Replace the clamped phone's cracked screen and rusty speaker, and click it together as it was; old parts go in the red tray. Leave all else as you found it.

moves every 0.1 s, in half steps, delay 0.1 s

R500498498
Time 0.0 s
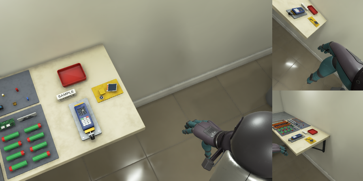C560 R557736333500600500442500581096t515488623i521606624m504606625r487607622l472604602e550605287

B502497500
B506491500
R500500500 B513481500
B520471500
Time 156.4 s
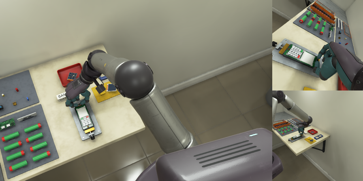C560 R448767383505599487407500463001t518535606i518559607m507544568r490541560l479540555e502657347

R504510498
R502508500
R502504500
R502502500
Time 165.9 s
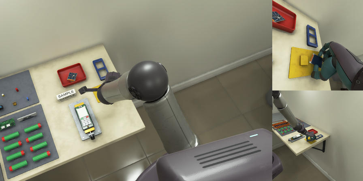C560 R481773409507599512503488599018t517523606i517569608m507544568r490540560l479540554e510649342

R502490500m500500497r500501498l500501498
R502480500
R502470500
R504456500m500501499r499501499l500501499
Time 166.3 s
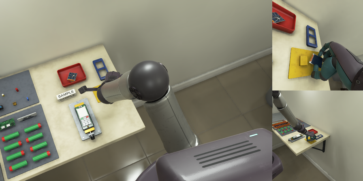C560 R480771409507599512503488599018t517523607i517569608m507544564r491541558l478541552e512648341

R504438500
R504428500
R502430500
R502448500
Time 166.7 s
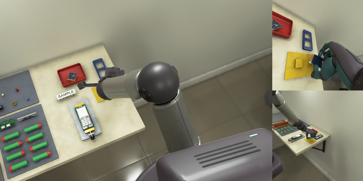C560 R481761409507599512503488599019t517523607i517569608m507545564r490542557l478542552e519643336

R502470500
hold
hold
hold
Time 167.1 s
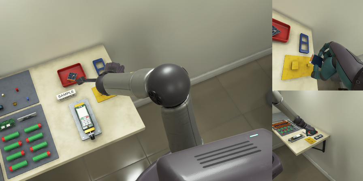C560 R481756409507599512503488599019t517523607i517569608m507545564r490542557l478542552e521641335

R493498490500494500500
R487498481500486502500
R474498467498470502500
R470498459496456504500
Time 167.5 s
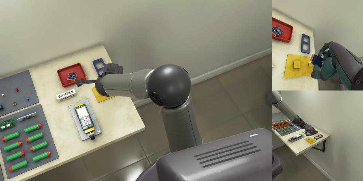C560 R478756406506599512496488599019t517523607i517569608m507545564r490542557l478542552e522641333

R466498458496444506500
R468500460494438506500
R470500463494434506500
R472500465492434506500
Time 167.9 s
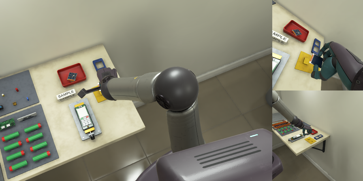C560 R472756400499599510463490592019t517523607i517569608m507545564r490542557l478542552e526639331

R478502467492438504500
R482502471492442502500
R483502473492444502500
R481500475492442502500
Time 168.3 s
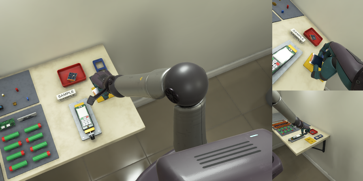C560 R468757394495600504433493574019t517523607i517569608m507545564r490542557l478542552e534639337

R477498475492440502500
R477498475492436502500
R475500473492434502500
R474502471492432502500
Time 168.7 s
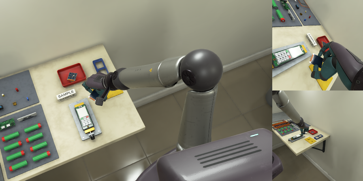C560 R463757389494600497411496545019t517523607i517569608m507545564r490542557l478542552e543642348

R472504471492432500500
R472506469492432500500e482526545
R470510467492432498500e462526538
R470514465492432496500e446526531
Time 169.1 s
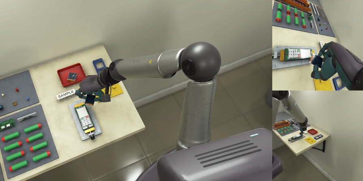C560 R459758384497600491400497506019t517523607i517569608m507545564r490542557l478542552e541647356

R468518466494434496500e433528527
R468526464494438496500e425532524
R470532467494444496500e425534522
R479536475496458496500e437532519
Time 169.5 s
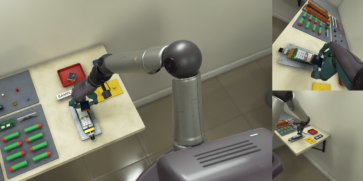C560 R453762378503599487405499469019t517523607i517569608m507545564r490542557l478542552e529652360

R489530485498472498500e455524514
R498518492
hold
R502502498
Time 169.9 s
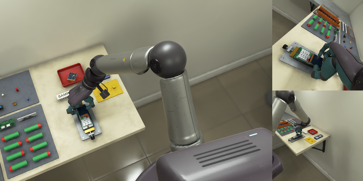C560 R451766376506599487410500457019t517523607i517569608m507545564r490542557l478542552e524655362

R502500500500500500500
hold
Rt499504498r500501499
R500502500502502498500t499503498i501494498m500500499
R500508502506506498500t499502499i501495499
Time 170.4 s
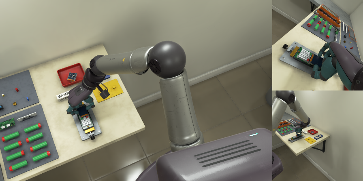C560 R451766376506599487410500457019t517523607i517569608m507545564r490542557l478542552e524655362

R500514502508508498500i500496499m500500501r500500501l501499500
R500516500t499501499m500500502l501499501
R498512500i500497499m500499503r500499502l501499502
R494506502m500499503r500499502
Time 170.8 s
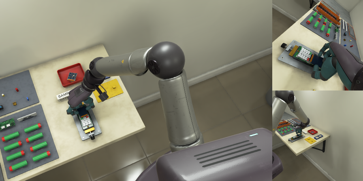C560 R451769377507599490408502461019t516523607i517569608m507545564r490542557l479541552e522655361

R496504502t500501499m500499503r500499503l500499502
Rt499500499i500498500l500499502
Rt499501499m500500502r500500502
R502502500m500500502r500500502l501500502
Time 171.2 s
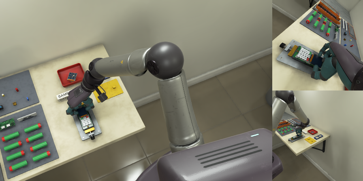C560 R450769377507599490408502461019t517522607i517568607m507544568r490541560l478540555e522655362

R504502500
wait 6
Ri500499500
Rt500501500i500499500
Rt500498500i500502500
Rt499496500i500504500
hold
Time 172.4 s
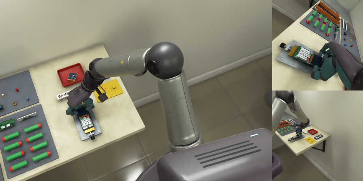C560 R451769377507599490408502461021t517520607i517569606m507544569r490541562l479540556e522655362

Rt500498500
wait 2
R504496498
R504488498
R502480500t500501500i499502500m500500501r500500501
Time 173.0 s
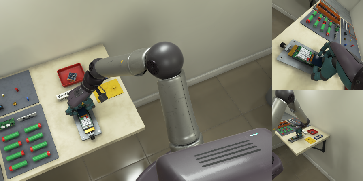C560 R451769377507599490408503461024t517519606i517572607m507544569r490541562l479540556e522655361

R502474500t500501500m500500503r500500502l500500502
R496470508498498500500t499494503i498508503m500500504
R489470525496496502500r500500502l500499502
R484476541494494502500
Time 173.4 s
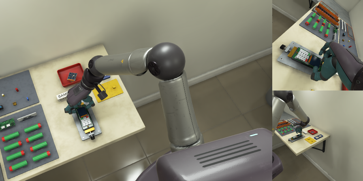C560 R450764378507599489408502460031t516515609i516579609m507544573r490541564l479540558e522653360

R482488547i500502501m500500501r500499501l500499501
R486496541496496500500r500499501l500500501e477524515
R491500522r500499501e480516507
Re488508503
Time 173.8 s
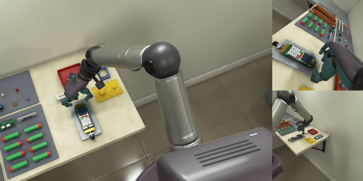C560 R447763385507599487409500458034t516513609i515581610m507543574r490540565l478539559e519657363

hold
R502498500
hold
R502498502t500501500i500499500
R507492514t500501499i500499499
R514484529
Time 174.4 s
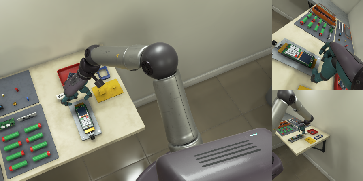C560 R447763386507599487410500457033t516513609i516580610m507543574r490540566l478539559e519657363

R525482563
R535486594
R544492620e494538538
R547498630500500502500
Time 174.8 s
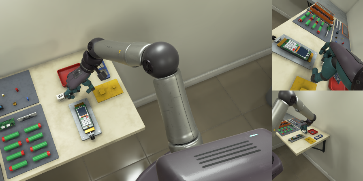C560 R451761397507599487410500457032t516514609i516579609m507543574r490540566l478539559e520661367

R549500632
R549502632e487568555
R549508632
R544514624
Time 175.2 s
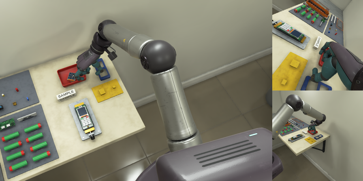C560 R459761420506599486409499458032t516514609i516579609m507543574r490540566l478539559e518671376

R535522598
R525528567e490568537
R514522533e487542519
R507512512
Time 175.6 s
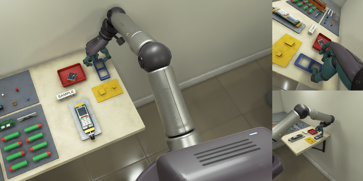C560 R465765436506599486410499457032t516514609i516579609m507543574r490540566l478539559e517683383

hold
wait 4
R500498498
hold
hold
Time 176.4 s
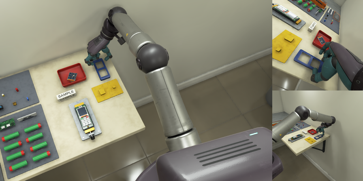C560 R465766437506599487410500457032t516514609i516579609m507543574r490540566l478539559e517684383

R503504488
R509510480
R509526478500502500500
R509540484500504500500
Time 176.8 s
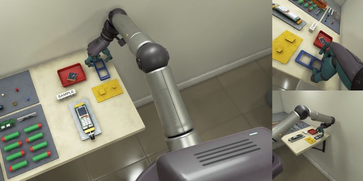C560 R466768435506599487409500458032t516514609i516579609m507543574r490540566l478539559e517682382

R505542490
R504532496
R502520498
R502512498
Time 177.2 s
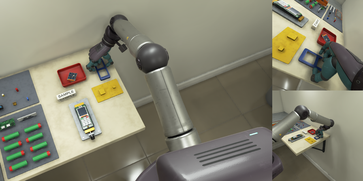C560 R466774434506599486409500459032t516514609i516579609m507543574r490540566l478539559e516683383

hold
hold
hold
Rt501505498i501495498
hold
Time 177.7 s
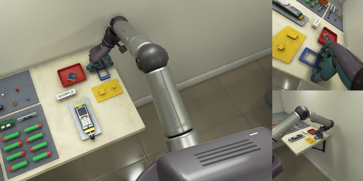C560 R466775434506599487409500459031t516515608i516579609m507543574r490540566l478539559e516683383

hold
Rt499500500i500501500
Rt499503500i500497499m500500498r500501499l501500499
Rt500506500i501494499m500500497r500500497l501500497
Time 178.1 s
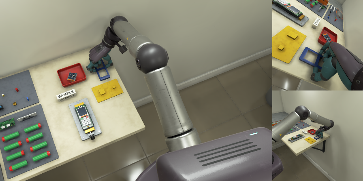C560 R466775434506599487409500459028t516517607i516577608m507544574r490540565l479539559e516683383

Rt501507499i501492498m500500497
Rt501509497i501491497m500500497r500500497
Rm500500497r500500497l501500498
Rm500500497l501501498
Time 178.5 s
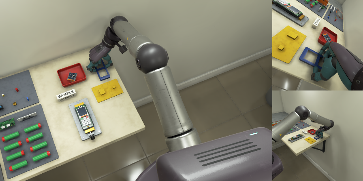C560 R466775434506599487409500459026t516518607i516576607m507544570r490540562l479539556e516683383

Ri501491498m500500497r500500497l500500498
Rt500508498m500500497r500500497l500500498
hold
R502492498m500500497r500501498l500501498
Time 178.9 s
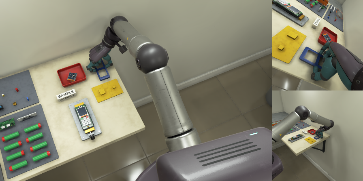C560 R466775434506599487409500459026t516519607i516577608m507544566r490540559l479539554e516683383

R502482498
R502472498
R500464494m500501498r499501499l500501499
R497458476
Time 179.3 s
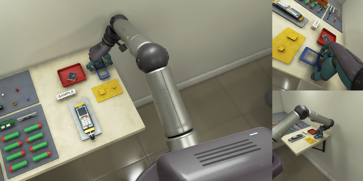C560 R466771433506599487409500459026t516519607i516577608m507544564r490541557l479541552e517681382

R492456452
R486462421498500502500r500501499l500501499e506432458
R481474395498498504500
R478484379496498506500
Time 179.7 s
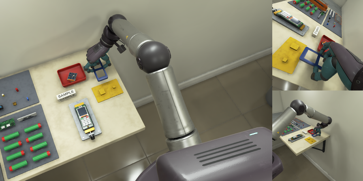C560 R464765422505599486409498459027t516519607i516577608m507545562r490542556l478542551e517671375

R478492375496498508500
R477496373494498508500
R478498375496498508500
R478498375496498508500e514456455
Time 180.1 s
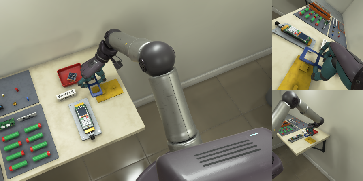C560 R459764401500599484410493458027t516519607i516577608m507545562r490542556l478542551e518660366

R478500375496500508500
R480502377496500508500
R480506383496500506500
R485510409
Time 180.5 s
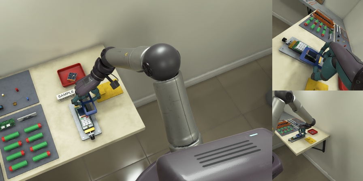C560 R455764380496598482410489458027t516519607i516577608m507545562r490542556l478542551e520654358

R489514436
R496510468
hold
hold
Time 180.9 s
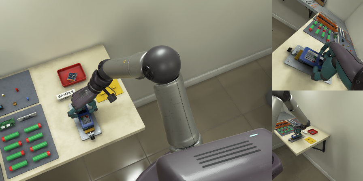C560 R453766372495598482410488458027t516519607i516577608m507545562r490542556l478542551e519652356

hold
R504506502496500502500
R506512504
R506514504496500502500
R504510502498498502500
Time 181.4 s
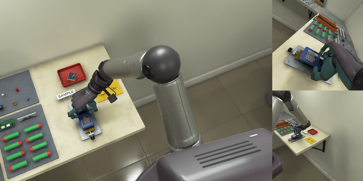C560 R454768372495598480410487458027t516519607i516577608m507545562r490542556l478542551e519654358

R500506498
R496502496500500500500
R496502494502500494500
R496504496505500488500
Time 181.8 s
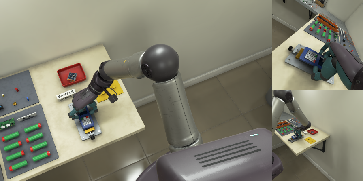C560 R453769372494598479410486458027t516519607i516576608m507545562r490542556l478542551e519654359

R496504496507500484500
R498504496509500484500
R500504498507500488500
R502504498
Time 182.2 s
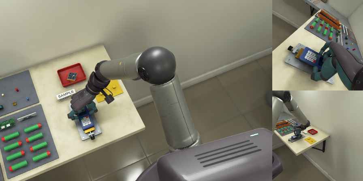C560 R453770372503599483410496457027t516518607i516576608m507545562r490542556l478542551e515654355

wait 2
Rt500504499i501495499
Rt500500501i500499500
Rt500498501i500502500
Rt499497502i499503502
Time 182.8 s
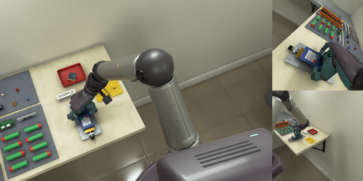C560 R453770372505599485410498457028t517518607i516577608m507545562r490542556l478542551e515653355

hold
hold
Rt500499500
Rm500499505r500500503l501498502
R502494500m500499506r500499504l500499503
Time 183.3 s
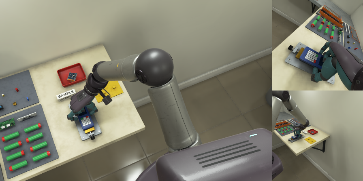C560 R453770372505599485410498457032t516515608i515580610m507545563r490542556l478542551e515654355

R502488500i500499499m500501507r500498507l500499504
R502478500m500500506l500499503
R502468500m500500506r500500504l501498504
R502460500r500500502
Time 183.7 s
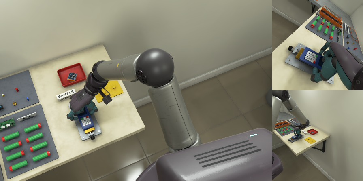C560 R453768372505599485410498457032t516515608i516579609m507544571r490540563l478540555e516652353

R502456500r500500502l501499503
R502464500r500500502
R502478500
Rl500500501
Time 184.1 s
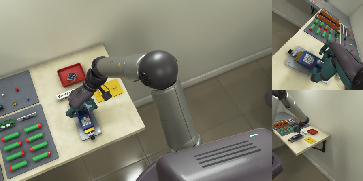C560 R453762372505599485410498457031t516515608i516579609m507544574r490540566l479539559e517650350

hold
hold
Ri500501501
Rt514507503i500508503m499500505r500499501
Rt539526501i502530506m498510532r499500517l500499504
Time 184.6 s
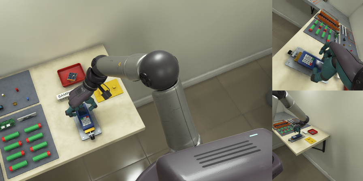C560 R453761372505599485410498457032t518516609i515581610m506544575r490540566l479539559e517649350

Rt551547490i504547499m497553551r496526548l497508529
Rt541563474i507549489m498597530r491578547l487542544
Rt509564465i508532487m500599496r493598517l478576526
Rt490547471i507515489r496577488l481572502
